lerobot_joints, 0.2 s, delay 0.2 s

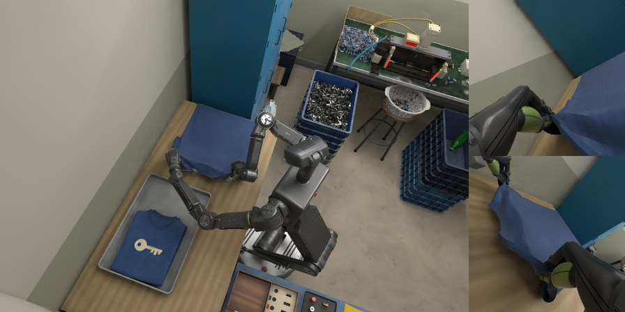R joints 107 -6 -112 114 -105 99 -29, 364 27 892, 8 -5 -100, 84 -54 9, 0, tips 15 41 125, 22 53 126, 3 47 125, -12 47 121, -28 49 109. L joints 58 30 -53 59 110 -27 -56, 709 140 894, 46 -41 -78, -58 53 -62, 0, tips 12 -43 124, 22 -49 125, 3 -52 126, -12 -47 122, -28 -48 109. Torso joints 368. Base. Camera -33 837 2490, 25 -48 -84, -81 -58 9
{"right_j1.pos": 106.9, "right_j2.pos": -5.6, "right_j3.pos": -111.5, "right_j4.pos": 114.1, "right_j5.pos": -104.7, "right_j6.pos": 99.1, "right_j7.pos": -28.9, "right_grip.pos": 0, "right_thumb_x.pos": 15.2, "right_thumb_y.pos": 41.3, "right_thumb_z.pos": 125.3, "right_index_x.pos": 21.7, "right_index_y.pos": 52.8, "right_index_z.pos": 126.4, "right_middle_x.pos": 3.1, "right_middle_y.pos": 47.3, "right_middle_z.pos": 125.5, "right_ring_x.pos": -12.2, "right_ring_y.pos": 47.1, "right_ring_z.pos": 121.1, "right_little_x.pos": -27.7, "right_little_y.pos": 48.6, "right_little_z.pos": 109.3, "left_j1.pos": 58.2, "left_j2.pos": 30.4, "left_j3.pos": -53.0, "left_j4.pos": 59.4, "left_j5.pos": 110.0, "left_j6.pos": -27.5, "left_j7.pos": -56.0, "left_grip.pos": 0, "left_thumb_x.pos": 12.0, "left_thumb_y.pos": -42.9, "left_thumb_z.pos": 124.4, "left_index_x.pos": 22.0, "left_index_y.pos": -49.0, "left_index_z.pos": 125.3, "left_middle_x.pos": 2.9, "left_middle_y.pos": -52.4, "left_middle_z.pos": 125.9, "left_ring_x.pos": -12.3, "left_ring_y.pos": -46.5, "left_ring_z.pos": 121.9, "left_little_x.pos": -27.8, "left_little_y.pos": -48.4, "left_little_z.pos": 108.9, "t1.pos": 368.3, "forward.pos": 0.0, "left.pos": 0.0, "turn_left.pos": 0.0}

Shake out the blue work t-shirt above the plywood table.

{"right_j1.pos": 106.9, "right_j2.pos": -5.2, "right_j3.pos": -111.6, "right_j4.pos": 114.4, "right_j5.pos": -104.8, "right_j6.pos": 99.0, "right_j7.pos": -28.9, "right_grip.pos": 0, "right_thumb_x.pos": 20.0, "right_thumb_y.pos": 76.9, "right_thumb_z.pos": 106.1, "right_index_x.pos": 18.2, "right_index_y.pos": 29.3, "right_index_z.pos": 115.9, "right_middle_x.pos": 4.7, "right_middle_y.pos": 38.4, "right_middle_z.pos": 120.5, "right_ring_x.pos": -12.2, "right_ring_y.pos": 47.2, "right_ring_z.pos": 121.2, "right_little_x.pos": -27.7, "right_little_y.pos": 48.6, "right_little_z.pos": 109.3, "left_j1.pos": 58.4, "left_j2.pos": 30.3, "left_j3.pos": -53.2, "left_j4.pos": 59.3, "left_j5.pos": 109.8, "left_j6.pos": -27.3, "left_j7.pos": -55.7, "left_grip.pos": 0, "left_thumb_x.pos": 19.5, "left_thumb_y.pos": -77.1, "left_thumb_z.pos": 106.6, "left_index_x.pos": 18.4, "left_index_y.pos": -29.2, "left_index_z.pos": 115.9, "left_middle_x.pos": 4.7, "left_middle_y.pos": -40.8, "left_middle_z.pos": 119.9, "left_ring_x.pos": -12.4, "left_ring_y.pos": -46.6, "left_ring_z.pos": 121.9, "left_little_x.pos": -27.7, "left_little_y.pos": -48.4, "left_little_z.pos": 108.9, "t1.pos": 368.3, "forward.pos": -7.8, "left.pos": 24.2, "turn_left.pos": 0.0}
